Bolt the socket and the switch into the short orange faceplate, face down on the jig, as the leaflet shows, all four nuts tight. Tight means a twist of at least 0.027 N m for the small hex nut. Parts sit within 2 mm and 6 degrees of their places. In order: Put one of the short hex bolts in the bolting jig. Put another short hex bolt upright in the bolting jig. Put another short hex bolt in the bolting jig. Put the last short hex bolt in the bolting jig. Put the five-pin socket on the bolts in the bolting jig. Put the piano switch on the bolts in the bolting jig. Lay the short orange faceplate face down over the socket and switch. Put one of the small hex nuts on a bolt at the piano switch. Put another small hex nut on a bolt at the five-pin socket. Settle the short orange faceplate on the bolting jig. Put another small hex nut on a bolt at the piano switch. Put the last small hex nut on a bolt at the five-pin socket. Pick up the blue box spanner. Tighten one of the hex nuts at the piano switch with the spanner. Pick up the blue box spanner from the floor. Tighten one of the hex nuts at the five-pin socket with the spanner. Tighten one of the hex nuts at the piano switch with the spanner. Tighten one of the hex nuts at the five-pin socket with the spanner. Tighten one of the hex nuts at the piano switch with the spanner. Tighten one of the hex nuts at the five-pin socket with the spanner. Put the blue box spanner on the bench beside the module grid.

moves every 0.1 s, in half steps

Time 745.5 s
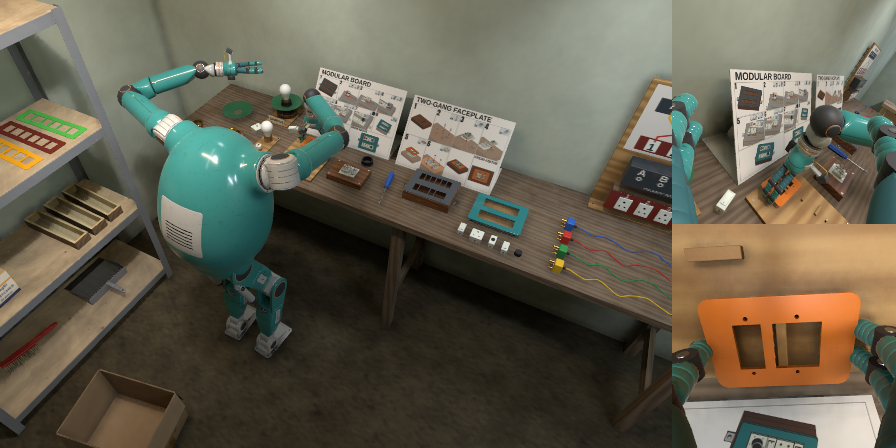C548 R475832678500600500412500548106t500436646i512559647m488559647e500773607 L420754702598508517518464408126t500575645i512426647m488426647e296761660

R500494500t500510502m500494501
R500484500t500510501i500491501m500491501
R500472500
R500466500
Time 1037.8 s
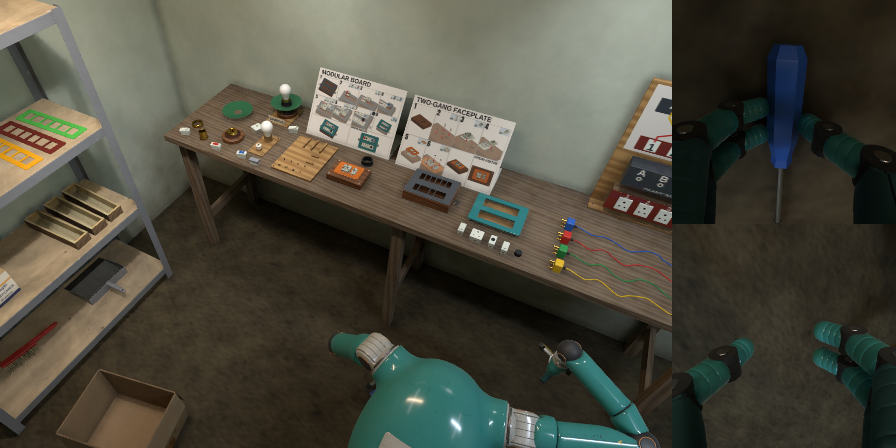C548 R687899435512598516577481560046t500468646i512531646m488530646e713856360 L547999486500600499444500583020t500518645i512481646m488481646e502924478

Li500517494
hold
hold
L500492500
L500482500
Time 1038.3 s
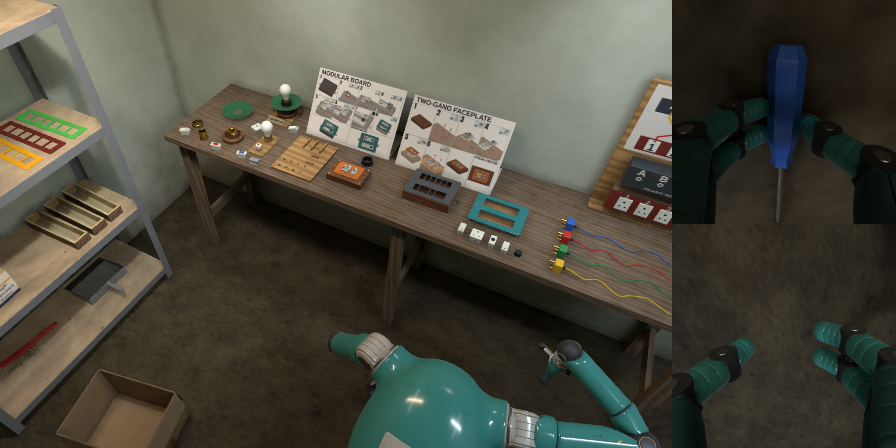C548 R687899435512598516577481560046t500468646i512531646m488530646e713856360 L547999486500600499444500583020t500518645i512481647m488481646e501923478

L500472500
L497464500
L497454500
L499450501
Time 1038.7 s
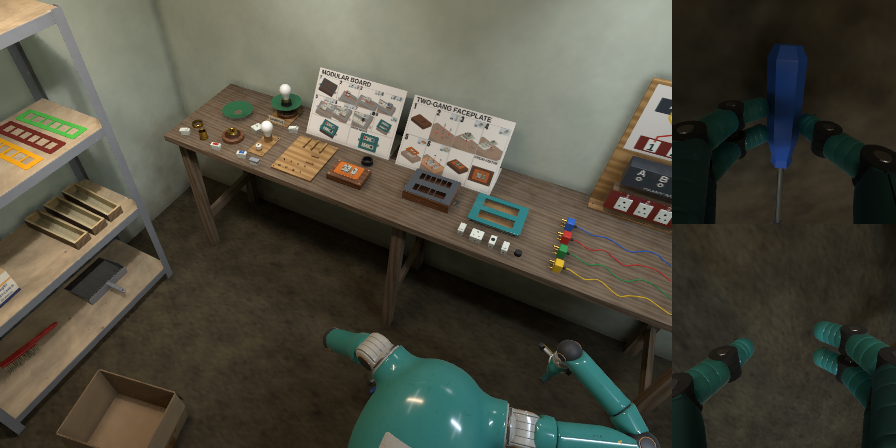C548 R687899435512598516577481560046t500468646i512531646m488530646e713856360 L547999486500600500444500583020t500518645i512481647m488481646e497919481

L501468501
L500490500
hold
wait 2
R500496500 L500496500
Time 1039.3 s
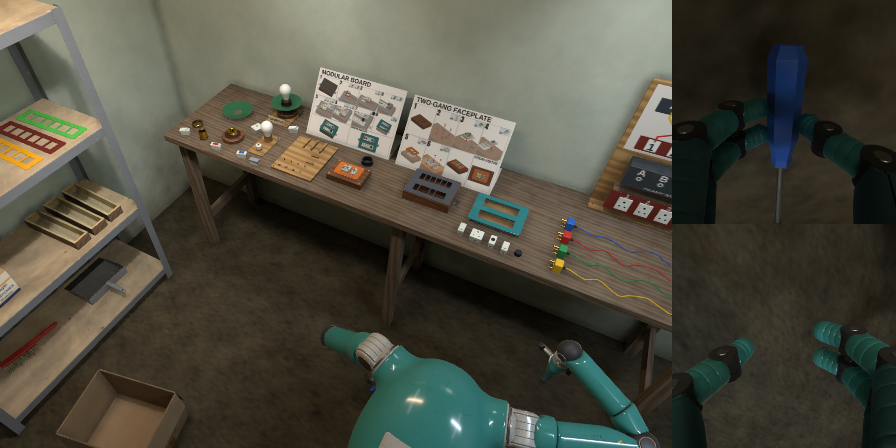C548 R687899435512598516577481560046t500468646i512531646m488530646e713856360 L547999486500600499444500583020t500518645i512481647m488481646e495917482

R500490500e499488499 L501490501e500490497
R500482500e497480497 L501482501e500482494
R501476499e497478497 L500476500e501476493
R499470499e497476497 L500470500e500470494
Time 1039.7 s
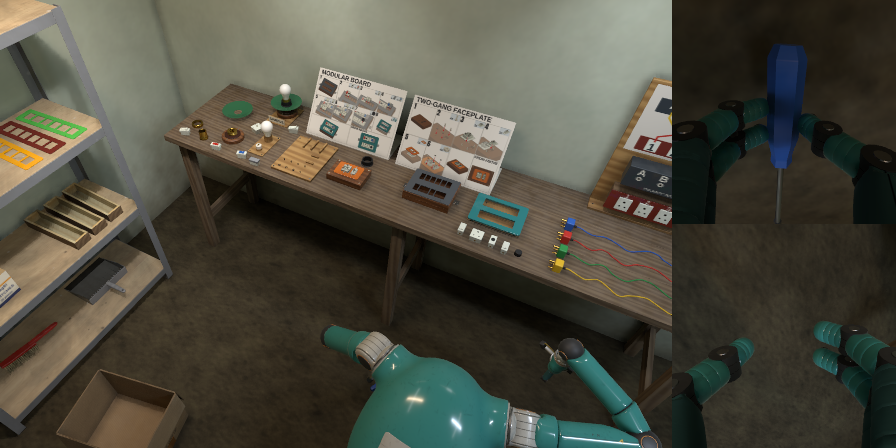C548 R687896435512598516577481560046t500468646i512531646m488530646e713853360 L547999486500600499444500583020t500518645i512481647m488481646e495914481

R499462499e496470499 L501464501e501462493
R500456500501500499500e496464499 L501458501501500499500e500458492
R500450500e496462499 L501450501e498454493
R500446500e494462500 L500446500e497450494
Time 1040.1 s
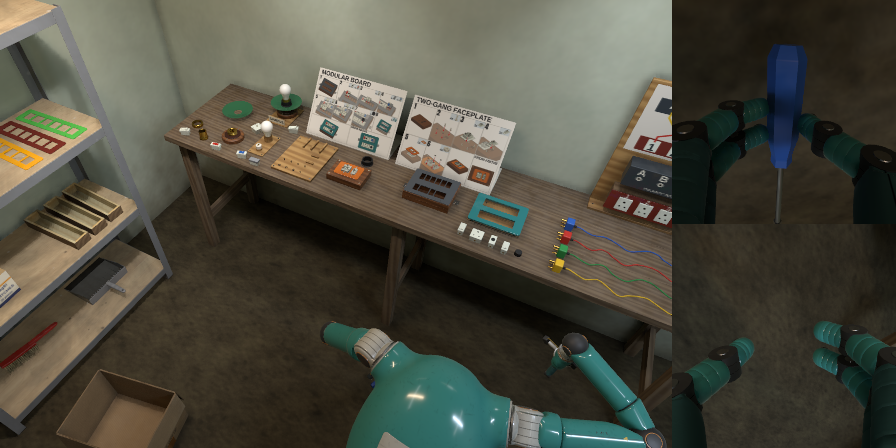C548 R687887435512598517577480560046t500468646i512531646m488530646e712845360 L547999487501600500444500583020t500518645i512481647m488481646e494905479

R500450500e494462500 L500450500e500452494
R500458500e494462497 L500458500e503456491
R500460500e494462497 L501458501e503458491
R500460500e494464497 L501460501e505458491
